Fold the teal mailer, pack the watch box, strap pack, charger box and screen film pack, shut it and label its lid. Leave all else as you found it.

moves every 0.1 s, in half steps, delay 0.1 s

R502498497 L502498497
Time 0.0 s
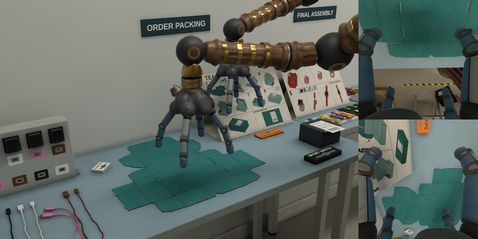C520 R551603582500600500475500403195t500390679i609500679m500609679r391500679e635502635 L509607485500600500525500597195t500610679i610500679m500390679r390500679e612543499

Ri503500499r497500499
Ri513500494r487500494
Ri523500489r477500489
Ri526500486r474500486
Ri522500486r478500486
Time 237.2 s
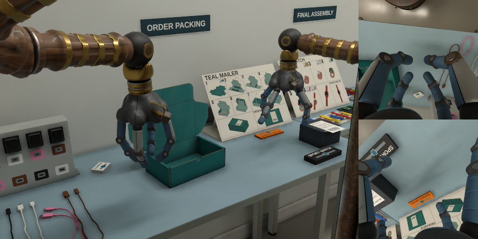C520 R600613562499600500438500579146t500415679i641500662m500580679r354500657e675548488 L478600455502600506486506401043t500531679i531500679m500469679r469500679e426510361

R560516529501516498500t500507500m500489500
R539510520501508498500t500507500m500489500
R517504507t500508500m500488500
Rt500508500m500488500
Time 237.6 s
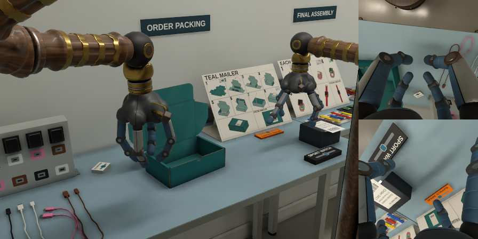C520 R610617568499600500447500585127t500422679i641500662m500569679r354500657e677548487 L478600455502600506486506401043t500531679i531500679m500469679r469500679e427510361

Rt500509500m500488500
Rt500511500m500487500
Rt500512500m500494500
R499498497t500512500m500494500
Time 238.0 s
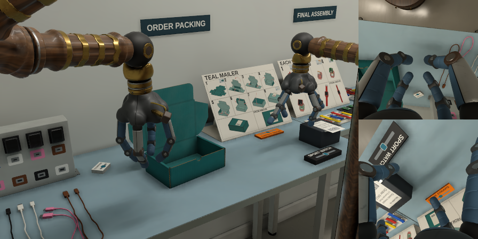C520 R611617568500600500447500585101t500433679i641500662m500555679r354500657e677548487 L478600455502600506486506401043t500531679i531500679m500469679r469500679e426510361

R498498499t500513500m500496500
Rt500502499m500496499
Rt500510497i503500497m500482495r504500504
Rt500504500i505500495m500499500r500500501
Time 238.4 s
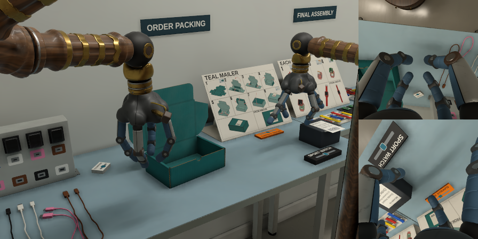C520 R610617568500600500447500585081t500448679i641500662m500548679r354500657e677548487 L478600455502600506486506401043t500531679i531500679m500469679r469500679e426510361

Rt500508499i504500496m500492498r502500502
Rt500499501i507500494m500508502r499500499 B501500500
Rt500500501i505500496 B508499500
Rt500499501i505500496 B519497500
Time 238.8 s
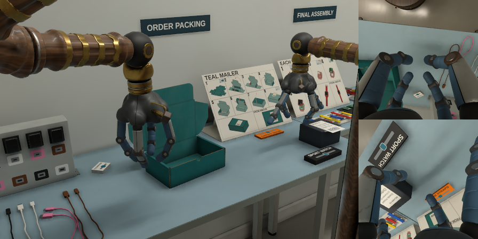C520 R610617568500600500447500585068t500453678i640500663m500541677r356500660e677548487 L478600455502600506486506401043t500531679i531500679m500469679r469500679e426510361

Ri503500497 B529495500
R497504505 B537494500
B541493500
Ri504500496 B540493500
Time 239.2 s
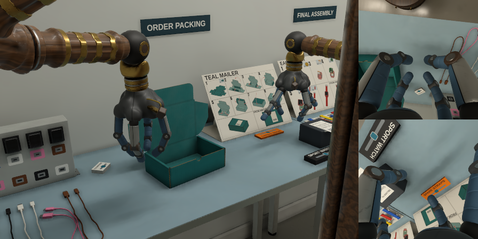C520 R606616578500600500447500585075t500452679i643500660m500547679r356500660e672547498 L474600465502600506486507401043t500531679i531500679m500469679r469500679e422510372

B535494500
B527495500
B516497500
hold
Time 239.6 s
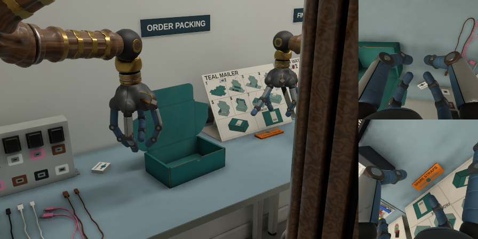C520 R600617594500600500447500585075t500452679i643500660m500547679r356500660e667548512 L468600481502600506486506401043t500531679i531500679m500469679r469500679e416510386

hold
hold
hold
hold
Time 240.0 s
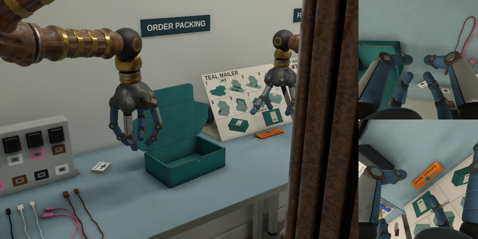C520 R600616594500600500447500585075t500452679i643500660m500547679r356500660e667548513 L468600480502600506486507401043t500531679i531500679m500469679r469500679e416510387

hold
hold
hold
hold
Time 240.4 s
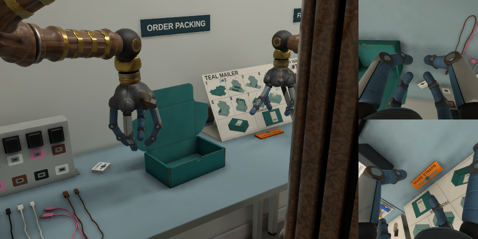C520 R600617595500600500447500585075t500452679i643500660m500547679r356500660e666548514 L468600482502600506486506401043t500531679i531500679m500469679r469500679e416510388

hold
R489534512
R477568526
R476576528
